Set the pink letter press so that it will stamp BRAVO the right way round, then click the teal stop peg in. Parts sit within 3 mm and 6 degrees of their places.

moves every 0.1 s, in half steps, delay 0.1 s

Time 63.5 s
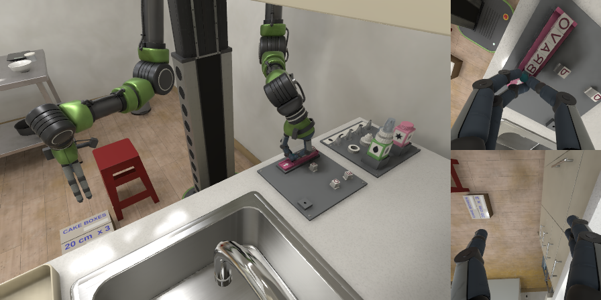C539 R384631385496600494557498418126t500425646i512574647m488574647e439579450 L550636412500600509586505448000t500509644i512486647m488500644e542579503

L501506502
hold
hold
hold
L501504502t500487494i500519491m500506496
L501508502t500485493i500520490m500508495
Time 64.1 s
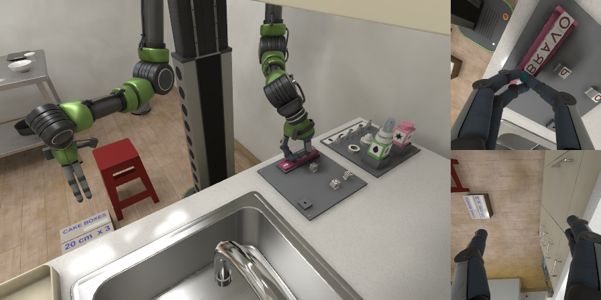C539 R384631385496600494557498418126t500425646i512574647m488574647e439579450 L550637412500600509586505448000t500509644i512486646m488500644e542579502

L501512502
L502518504i500520491
L502524504m500506497
L502528504
hold
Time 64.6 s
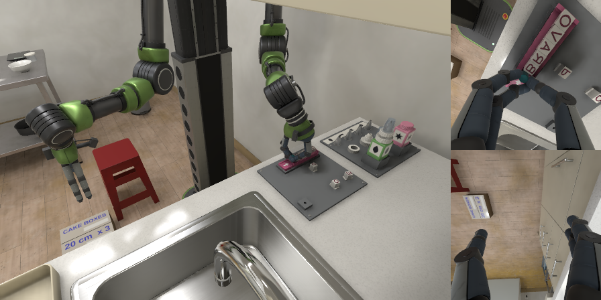C539 R384631385496600494557497418126t500425646i512574647m488574647e439579450 L550638412500600508586504449000t500508644i512486645m488502642e542579502

Lt500483492i500517495
L503518505
L503514505
L503506505
L503502505
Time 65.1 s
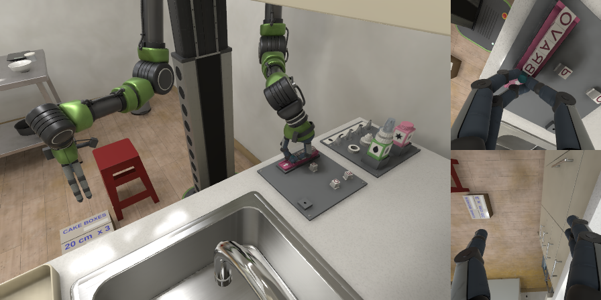C539 R384631385496600494557497418126t500425646i512574647m488574647e439579450 L550639411500600508586504449000t500507643i512484646m488501643e542579502

hold
L500502504
hold
hold
hold
